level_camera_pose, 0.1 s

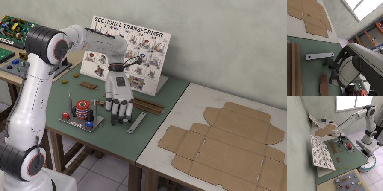R -52 869 1042, -13 99 -7, 33 -2 -95, 18, tips 24 39 154, 24 94 156, 9 62 106, -14 57 94, -30 55 85. Base. Camera 899, 3 58 81, 100 -5 0
R487717511487599493533498405018t500500500i500500500m500500500r500500500l500500500 B500500500

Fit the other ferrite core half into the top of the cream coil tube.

hold
